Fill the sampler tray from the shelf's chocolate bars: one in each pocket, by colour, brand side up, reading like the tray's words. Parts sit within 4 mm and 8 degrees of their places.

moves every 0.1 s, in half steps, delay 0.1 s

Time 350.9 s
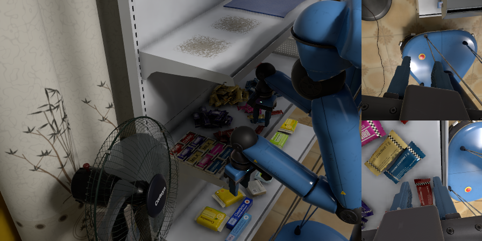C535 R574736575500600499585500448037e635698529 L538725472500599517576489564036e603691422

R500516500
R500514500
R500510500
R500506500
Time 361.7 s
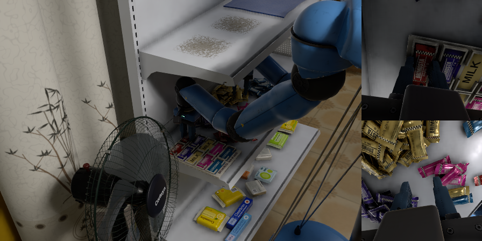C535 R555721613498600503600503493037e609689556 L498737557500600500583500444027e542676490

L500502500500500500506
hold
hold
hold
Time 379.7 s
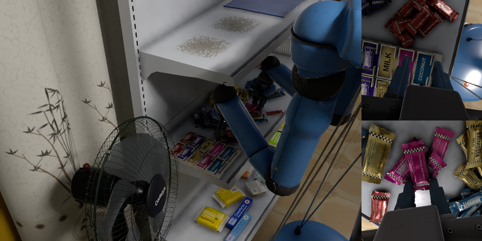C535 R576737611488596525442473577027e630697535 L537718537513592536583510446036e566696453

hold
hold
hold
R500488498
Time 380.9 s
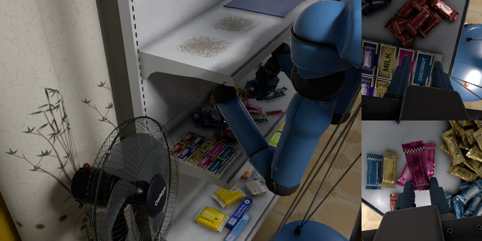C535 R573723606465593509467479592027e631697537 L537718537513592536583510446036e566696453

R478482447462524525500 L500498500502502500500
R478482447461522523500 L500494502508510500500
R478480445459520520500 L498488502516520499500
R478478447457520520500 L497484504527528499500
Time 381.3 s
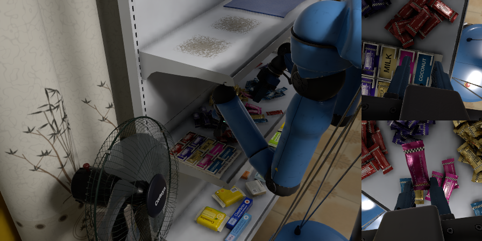C535 R568719595447585492487501599027e633697533 L537717537514591538581511443036e566696453

R478480447454520517500 L497480505535532501500
R478480445453518513500 L497478505538534504500
R480478445453514511500 L499478506538534506500
R480478447451514511500 L500478508539532508500
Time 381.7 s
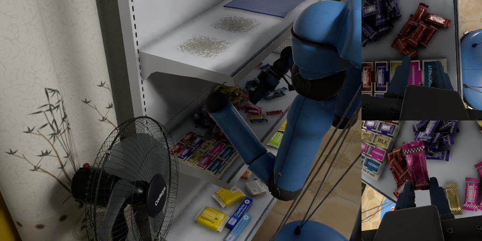C535 R563714583435572474500534594027e635698530 L536713538524580554566527430036e567697448

R480480447449512508500 L500478508539530508500
R482478447450510504500 L502480509539528508500
R482478447451508502500 L503482507540528506500
R482478447449506502500 L505484507540528504500
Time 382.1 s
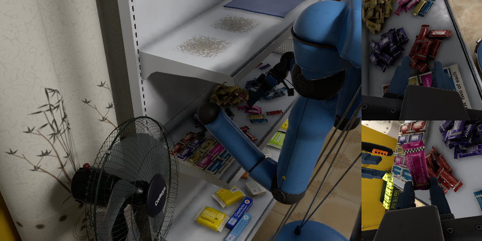C535 R559709571428555457506566575027e636698528 L536708540535564569547552429036e569697446

R484478448449506500500 L505484507540528504500
R486478450447504498500 L507484505542528504500
R486478450448500496500 L507484505542526504500
R484478450448498494500 L507484505542522502500
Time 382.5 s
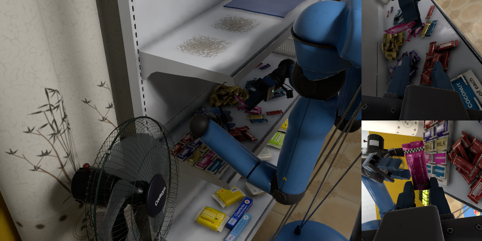C535 R555705560426535443509590543027e637697525 L538705542549542576530574440036e568697445

R485478452450496494500 L505482505544520503500
R487478453451494492500 L505484505545520501500
R487478454451492490500 L507484505543518500500
R489482461457492491500 L505486505537512499500
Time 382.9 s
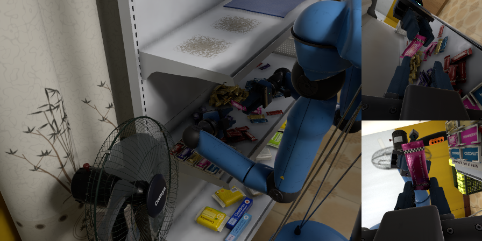C535 R551700549429514431514599506027e639697524 L539701543561517577521591464036e565697447

R491486472469494494500 L504490503529508500500
R497492485482496496500 L502494500516504499500
R499496496 L502496500
hold
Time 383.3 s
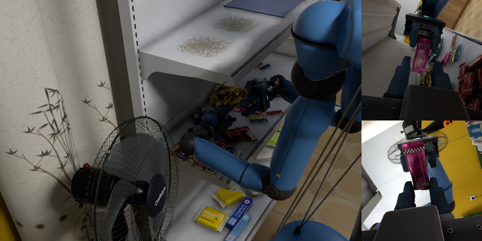C535 R550697543433500426519597483027e639697524 L540699544566500575519597483036e563696449

hold
L512502513500504500500
L522502523500506500500
L522500523
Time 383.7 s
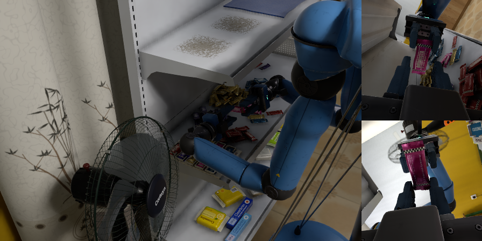C535 R549697542433500426519597483027e639697524 L541699545567500574519597483036e562696450

L515500515
L512498511
L509498508
L505500505
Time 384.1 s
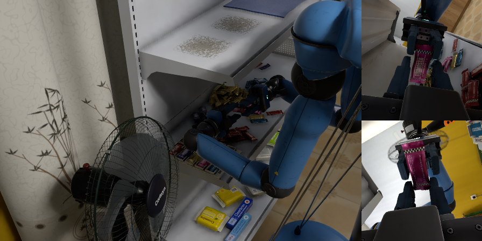C535 R549697543433500426519597483027e639697524 L545699549568500573519597482036e563696451

hold
hold
L500500500500500500484
hold
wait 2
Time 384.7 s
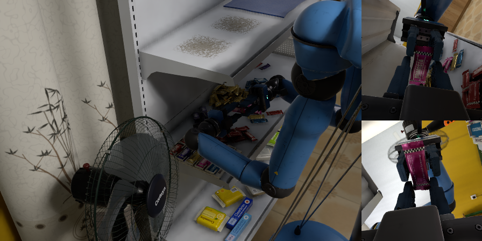C535 R549697543433500426519597483027e639697524 L545699549568500573519597482036e563696451

hold
hold
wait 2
R500498500500500500510 L500500500500500502490
hold
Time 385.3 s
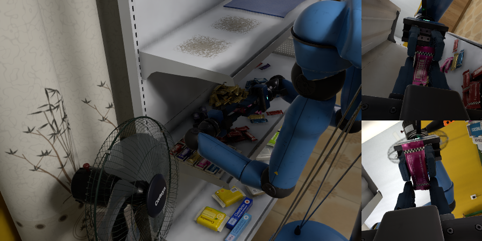C535 R549697543433500426519597483027e639697524 L545699549568500573519597483027e563696451

hold
hold
R509500506 L495500493
R520500520 L487500483
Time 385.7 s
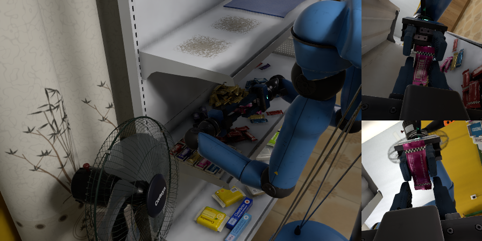C535 R550697543433500426519597483037e639697524 L545699549568500573518597482027e563696451

R525502536501502496500 L480504480492498500500
R525506550504504491500 L478514485479492504500
R515514558508508479500 L483524493468488508500
R500520561511512467500 L486528497462484509500
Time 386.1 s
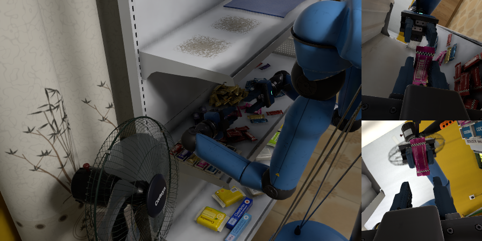C535 R555698552431505427524596484037e637697526 L541701546565510575517595473027e563696450

R492522562510516461500 L486528497457482510500
R488524561510518459500 L488530498456480507500
R488524561510520459500 L488530498456478505500
R490522561510522459500 L488530498456476505500
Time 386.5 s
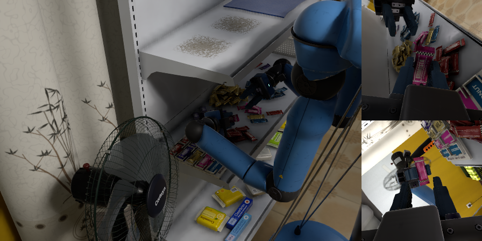C535 R553703565429531437549586486037e634697532 L538708545553538576518582446027e565697448

R490522561510522459500 L486528497458476504500
R490524561508522459500 L487528495458476504500
R492522562508524459500 L487528495456474503500
R492522560508524461500 L485526495457472502500
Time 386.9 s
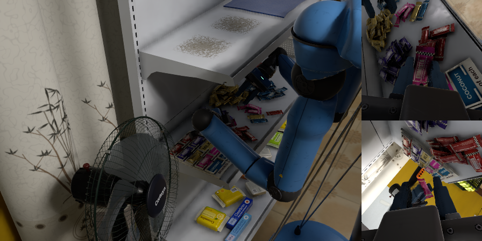C535 R551708579433556452571568481037e629697539 L535714544538563568528562427027e566697448

R494520558508524461500 L485526493459470502500
R494520558508526461500 L483526493461470502500
R494520558510528461500 L483524493461470502500
R496518558510528461500 L482524490460468504500
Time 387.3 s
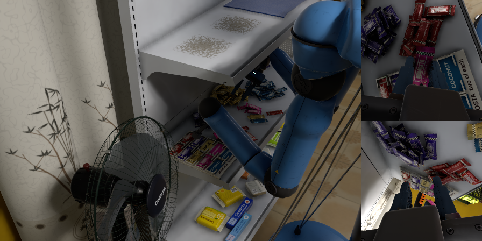C535 R550713592445577467583546469037e623695547 L532720543523582552545538419027e565696451

R497518556509526463500 L482524490460468504500
R497516556509528463500 L482522490460468504500
R497516555509528463500 L482520488462466507500
R498516553511528464500 L484520489462466507500
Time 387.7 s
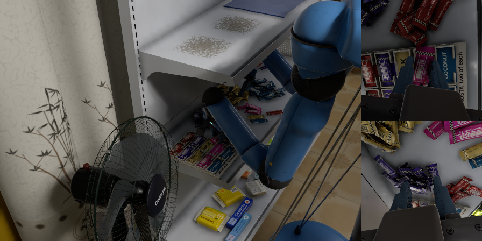C535 R549717605465592483585524453037e616692554 L527725541510595529564516425027e562695458

R500514553511528464500 L490522490462468507500
R500512551513528464500 L494522491464468507500
R499512547513526468500 L497520493472474507500
R499510536511520474500 L499516496485488503500
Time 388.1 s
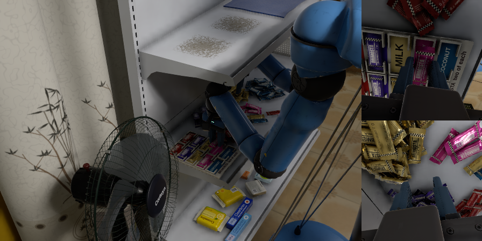C535 R549720616489599496578506437037e607687561 L525730539500600503580502441027e560692467

R501504525507512483500 L500512498
R500500510504506493500
hold
hold
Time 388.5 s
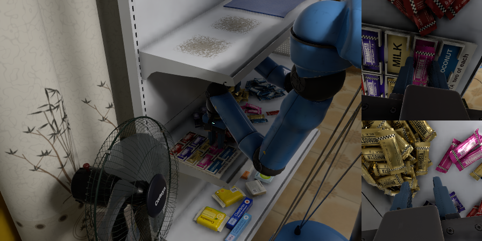C535 R548721621500600500572500431037e602683564 L525732538500600499582500443027e560692469

hold
L500504500502498500500
L500510500
L500514500
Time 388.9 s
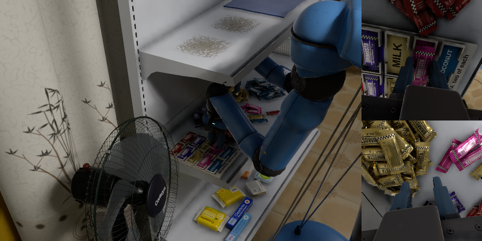C535 R548721621500600501572501431037e602683564 L525733538499600500582501443027e560692468

L500514500
L500512500
L500510500
L500508500
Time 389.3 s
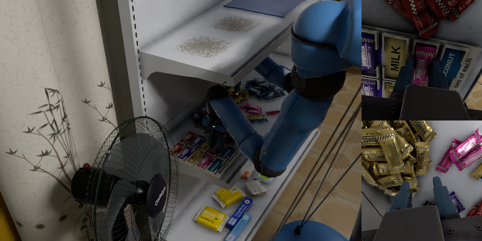C535 R548721621500600501573501431037e602683564 L525736538499600500582501443027e560692468

L500506500500500500510
L502502500500500500506
hold
hold
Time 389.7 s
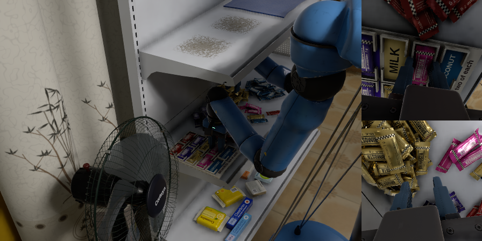C535 R548721620500600501573501431037e602683564 L525737538500600500582500443035e560692468

hold
hold
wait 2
R512496531511500506500 L500488500
R524494562520500512500 L500474500502500498500
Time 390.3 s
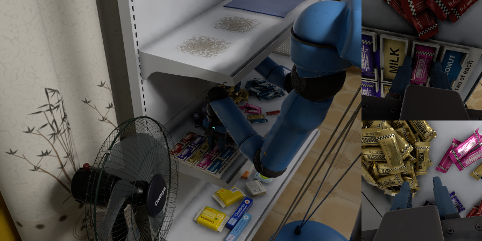C535 R548721620500600501573501431037e602683564 L525737538500600500582500443033e560692468

R530494573524500515500 L504450503515500495500
R529494571524498515500 L509434504529500489504
R519500549516498511500 L529436500535500487500
R507506528509500506500 L546446493538500485500
